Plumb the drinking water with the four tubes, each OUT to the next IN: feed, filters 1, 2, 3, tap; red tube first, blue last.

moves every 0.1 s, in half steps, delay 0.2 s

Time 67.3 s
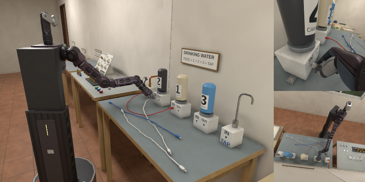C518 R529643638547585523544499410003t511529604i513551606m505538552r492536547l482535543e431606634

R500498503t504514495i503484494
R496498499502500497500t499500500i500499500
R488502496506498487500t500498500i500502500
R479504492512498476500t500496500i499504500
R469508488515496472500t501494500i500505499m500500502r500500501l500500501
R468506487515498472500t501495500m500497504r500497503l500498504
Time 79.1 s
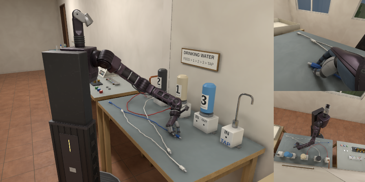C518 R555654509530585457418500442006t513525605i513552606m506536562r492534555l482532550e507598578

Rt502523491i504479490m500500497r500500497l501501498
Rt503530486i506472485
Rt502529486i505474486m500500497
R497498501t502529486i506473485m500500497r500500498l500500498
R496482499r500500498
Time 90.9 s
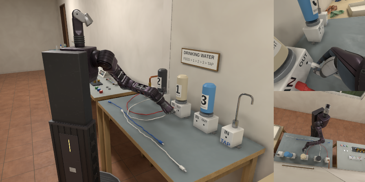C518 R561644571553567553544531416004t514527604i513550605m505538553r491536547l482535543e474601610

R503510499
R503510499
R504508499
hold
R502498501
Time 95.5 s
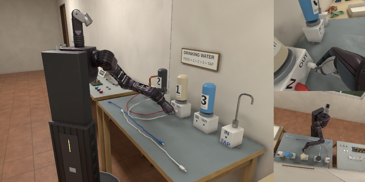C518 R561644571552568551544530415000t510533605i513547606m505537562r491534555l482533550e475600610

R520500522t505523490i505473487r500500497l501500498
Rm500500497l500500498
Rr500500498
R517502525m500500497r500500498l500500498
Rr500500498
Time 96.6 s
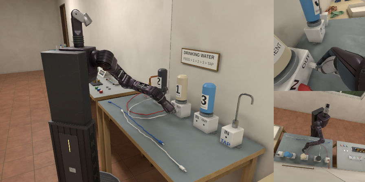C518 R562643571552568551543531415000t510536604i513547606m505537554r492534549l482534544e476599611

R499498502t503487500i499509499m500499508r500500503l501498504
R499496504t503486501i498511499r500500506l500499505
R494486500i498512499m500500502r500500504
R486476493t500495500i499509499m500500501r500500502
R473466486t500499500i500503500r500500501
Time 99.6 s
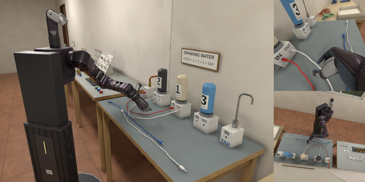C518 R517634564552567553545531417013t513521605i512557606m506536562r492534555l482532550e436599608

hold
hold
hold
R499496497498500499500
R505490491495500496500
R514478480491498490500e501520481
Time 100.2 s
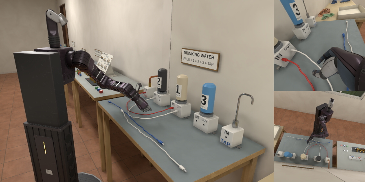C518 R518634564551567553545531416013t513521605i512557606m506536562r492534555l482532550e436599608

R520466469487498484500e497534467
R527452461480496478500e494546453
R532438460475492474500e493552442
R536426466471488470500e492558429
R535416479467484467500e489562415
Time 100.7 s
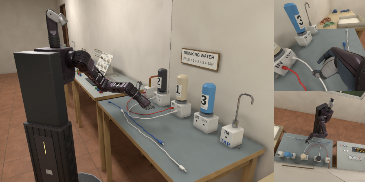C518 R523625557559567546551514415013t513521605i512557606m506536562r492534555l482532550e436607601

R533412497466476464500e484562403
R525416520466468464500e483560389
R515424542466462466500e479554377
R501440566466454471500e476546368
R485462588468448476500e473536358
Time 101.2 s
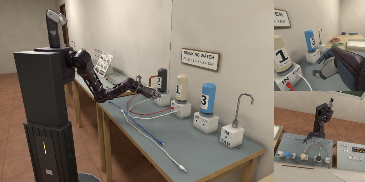C518 R531606557567561541566477428013t513521605i512557606m506536562r492534555l482532550e432621578

R465492602471442485500e472524356
R443522609474440495500e470510350
R423550606475438504500e469496352
R404574595479438511500e470484355
R388592578482440521500e472474360
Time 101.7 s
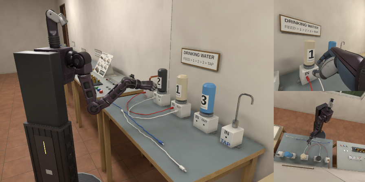C518 R522606580552566554585457471013t513521605i512557606m506536562r492534555l482532550e426625546

R376602559483446528500e475464371
R369606537483452534500e477456383
R368600518485460535500e481452395
R373590503487466536500e484452409
R386576492488472534500e490454424
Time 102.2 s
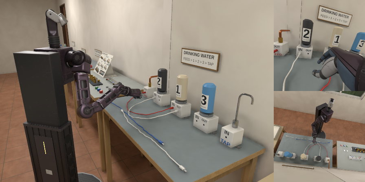C518 R492629593512581557596475514013t513521605i513557606m506536562r492534555l482532550e419618517

R402560488491478531500e492458440
R424544487491484524500e496466454
R447530489494490517500e498476470
R470516495e502486482
R487506500499498504500e503494491
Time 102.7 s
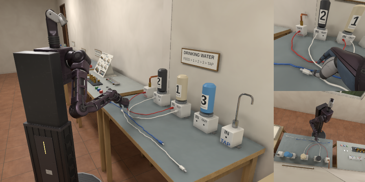C518 R470643590485585551595498531013t513521605i513557606m506536562r492534555l482532550e416609504

hold
R499500502
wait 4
R501502504
hold
hold
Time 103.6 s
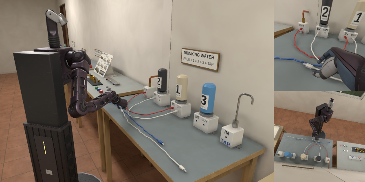C518 R469644590483585550595500532013t513521605i512557606m506536562r492534555l482532550e416608503

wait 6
R506516496e512492491
R510530491e517488487
R510540491500498500500e514492490
R506538496e506500500
R501532504e504504506
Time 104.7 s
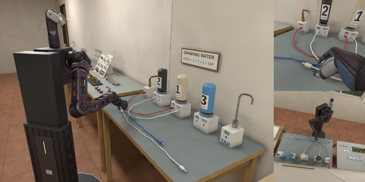C518 R470648589483585550595500532013t513521605i513557606m506536562r492534555l482532550e419607502

R498526512e505506508
R495518519e505510515
R497508526
R495502532
R494498534
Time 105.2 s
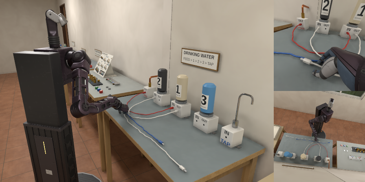C518 R470654590483585550595500532013t513521605i512557606m506536562r492534555l482532550e419609505

R493500531
R493500530
R495500519
hold
R499500504
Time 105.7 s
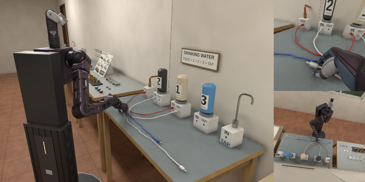C518 R469654597483585550595500532013t513521605i512557606m506536562r492534555l482532550e419613510

hold
hold
Ri500500499
hold
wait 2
Ri500500501
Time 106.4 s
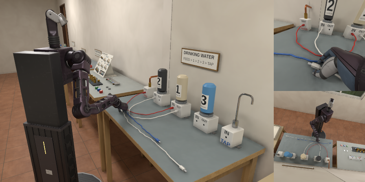C518 R469654598483585550595500532013t513521605i513557605m506536562r492534555l482532550e419613510

hold
Rt500506500i500497501
R499504502i500495500
Ri501493500
Rt500505500i501493500
Rt499505500
Rt500512497i502487496m500500499r500500499
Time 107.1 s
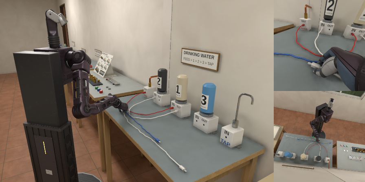C518 R469654598483585550595500532006t513526605i513552606m506536562r492534555l482532550e419613510

Rt501524490i504475489m500500498r500500497l501501498
Rt503533484i506468483m500500497
R499504504m500500497l501500498
Rm500500497r500500498l500500498
R499492502m500500497r500500498l500500498
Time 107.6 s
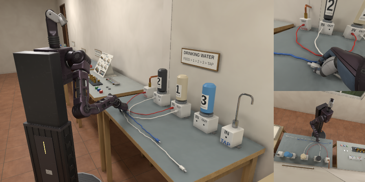C518 R469654598483585550595500532002t514528605i513550606m506536559r492534553l483533548e419613510

R499472502r500500498l500500498
R501446503500502500500t502528487i505472486m500500497r500500498l500500498
R502428505500504500500t502520493i504480492r500500498
R512432509501512503500t502516495i503483494m500500498r500500498l500501498
R527454514505522504500m500501498r500501498e512516526
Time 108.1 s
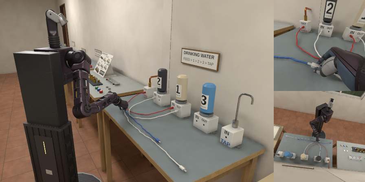C518 R470644598484585550595500531003t513528605i513550606m506536555r492534549l482533545e420613510

R540478519508534507500e512522536
R546492521508538507500t502517494l500501499e515522542
R549496522508542507500e516522544
R548498520509542505500r499501499e511524551
R548500520508542507500e509526557
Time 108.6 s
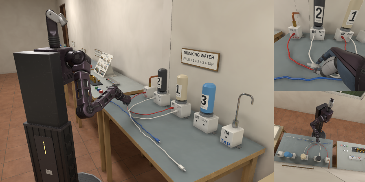C518 R479640602493581558600504507004t512527605i516550606m506537553r492535548l482535543e423617517

R546498521506540507500e514522556
R546498521506540507500t504517494r500501500e515520559
R544498520508542507500e517518559
R544498520508542507500e519514558
R544498520508542507500e523512560
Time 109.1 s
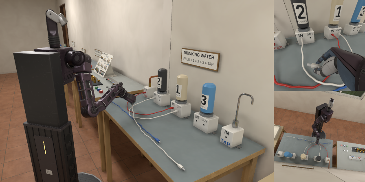C518 R490639606508577563596511474004t512528605i516550607m506537553r491536547l482535543e426622531

R546498521506540507500t505517494e518510568
R546498521508542507500e512512577
R546498521508542507500t505518494i500482493
R546498521508542507500t504517494i500483493
R547496522507542505500t504518494i502482493e504500593
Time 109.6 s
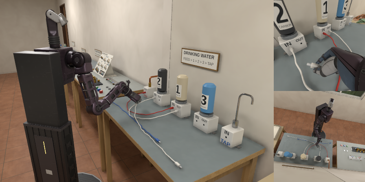C518 R502639611525574562581519445004t513527605i514550606m506537553r492536547l482535543e430625547

R547496522507542505500t503517494i503484494e495496607
R545498523508540507500t502519493i503483493e496488609
R545500523508540507500t502522492i504480492e508482601
R549502524507534505500t502524491i504477490e522476580
R551506525506528500500t503527489i505474488
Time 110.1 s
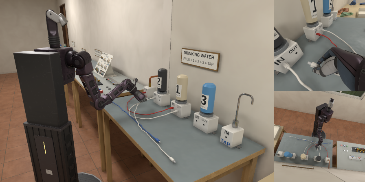C518 R514638616540572556558527423004t515528605i513550606m506537553r492536547l482535543e431623570

R551512525507522498500t503529487i506471486
R547516524506516496500t503531485i506469483
R543518522504510495500
R537516520504506495500
R527512514504502495500
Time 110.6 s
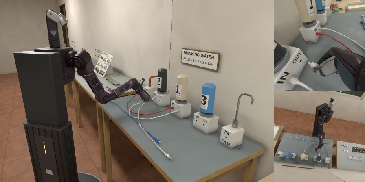C518 R526642621550569552545531416003t515528605i513550606m506537553r492536547l482535543e438618581

R512506507
Rt502524490i505476489m500501499r500500499
Rt501515495i503484494
Ri503483494
Rt500516495
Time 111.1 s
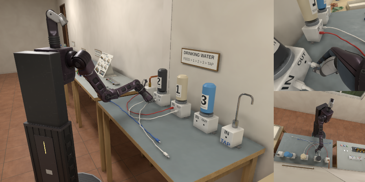C518 R530643623552567553545531416004t515528605i513550606m506538552r492536547l482535543e440616582

hold
hold
hold
hold
R496498499
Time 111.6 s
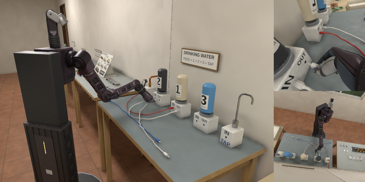C518 R530643623552567553545531416004t513527605i513550606m506538552r492536547l482535543e440616582

R497498497
hold
hold
hold
R504498501503504492500
R508500503507506488500
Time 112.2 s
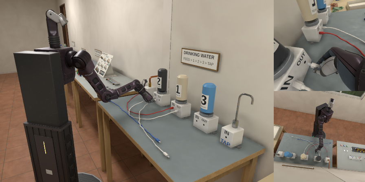C518 R530643623552567553545531416004t513527605i513550606m506538552r492536547l482535543e440617582

R511502504506504489500
R513504505504502495500
R512504502
R508508501
R504510499
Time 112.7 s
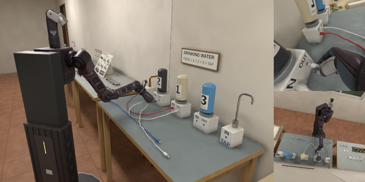C518 R533644624557562553544531416004t513527605i513550606m506538552r492536547l482535543e441616582

R504508501t503517494
R504508501
R504506499
hold
R502498501
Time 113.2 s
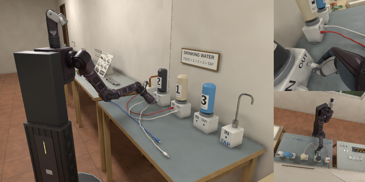C518 R534646624557562553544531416004t513528605i513550606m506538552r492536547l482535543e442615583

hold
hold
hold
hold
R500492500493498512500
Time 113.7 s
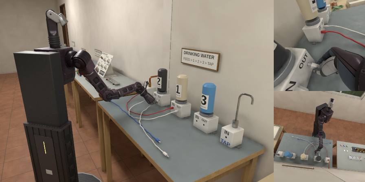C518 R535646624557562553544531416004t512528605i513550606m506538552r492536547l482535543e443615583

R502486501487498523500
R504480501482496532500t505518494i503482493
R505482504482496532500e532460540
R507486505488498521500t505521492i503479491e524464539
R507492509t505524490i503476489e512474530
R509496510499500502500t506526489i504473487e510482521
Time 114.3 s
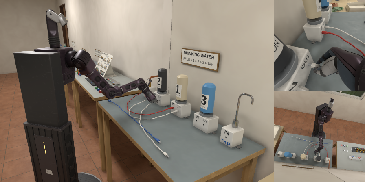C518 R535644624542577547540530414004t513528605i514550606m506538552r492536547l482535543e449608589

R510496512t506528487i504471485e508482518
R509498510t507531485i506469483e506488513
hold
hold
hold
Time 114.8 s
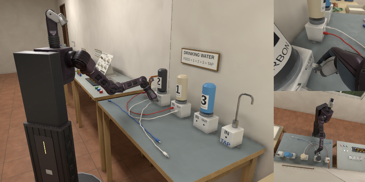C518 R537643625540579546539530413003t511529605i513551606m506538552r492536547l482535543e450606593

R501498503t507523490i505476489
R498498499t502508498i501491498e491502501
R489502496506500489500t500499500i500501500e472518496
R477504492509500480500t500497500i500503500
R469508486512500474500t500495500i500504499
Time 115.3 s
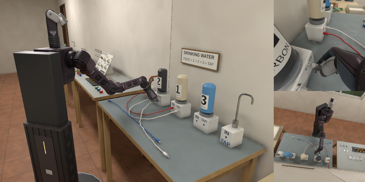C518 R536643625542578547540531414005t511528605i513552607m506538552r492536547l482535543e448607593

R469506486511500476500t500493499i499506498m500501503r500499503l500500502
R478504490508500484500t501496500i500504499m500499504l500499503
Ri500501500m500499505r500498506l500498505
Rm500498506r500499503l500499503
Ri500498500m500498504l500500503
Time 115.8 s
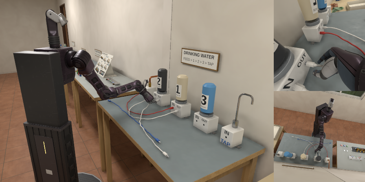C518 R532644623552567552544531416013t512522605i513558606m506537557r492534551l482533547e438614588

Rt500501500m499500504r500500502
Rt500505500i500495500m499500503r500500504l501500503
R500498500t500506500i500494500r500500503
R501498503t500506500i500494500m500500501
Rt500506500i501493500
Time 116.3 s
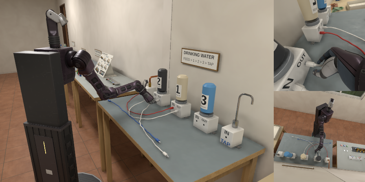C518 R532644623552567552544531416007t512525605i513553606m505536562r492534555l482533550e438614588

Rt500506500i501494500
R500498500t500506500i501493500
Rt500506500i501492499
Rt500507499i501492498
R501498503t501508499i501495499
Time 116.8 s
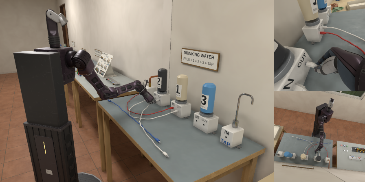C518 R532644623552567552544531416000t512532605i513548607m505536562r492534555l482533550e438614588

R502498505t501509498i502492498
R507496509t502516494i503483494m500500498r500500498l500500498
R510496512t502522490i504475489m500500497
R515494516t503525488i505473487r500500497
R517494519m500500497l501500498
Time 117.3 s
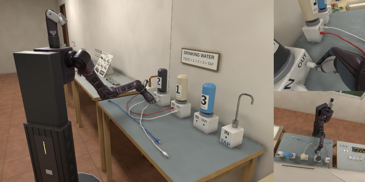C518 R533644623552568552544531416000t512533606i514547607m505536561r492534554l482533549e439613589

R517494519501500498500t503525489r500500498
R517494517i505474488m500500497r500500498l501500498
R517498513r500500498l500500498
R513496511m500500497r500500498
Rr500500498l500500498
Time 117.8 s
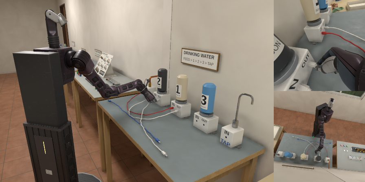C518 R534644625552568551544531415000t510536604i513546606m505537557r492534551l483533546e441612590

R512496513m500500498r500500498
Rm500501498r500501498l500501498
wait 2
R506496507t505520491i505476489
R500498500t503509496i502487495m500500503r500500502l500500501
R500498500t502494499i500503498m500500505r500499505l500499503
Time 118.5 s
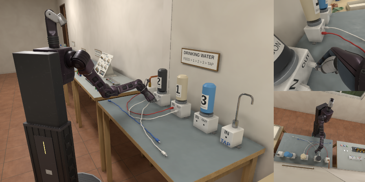C518 R534643625552568551543531415000t510536604i513546606m505538553r492535548l482534544e441612590

R498496499t502486500i499511499m500498507l500499506
R492482497t502485500i499512499m500499506
R478470490i499511499m500500504r500500502
R457464478t501496500i500504500m500500502
R439466469i500500501m500500501r500500502
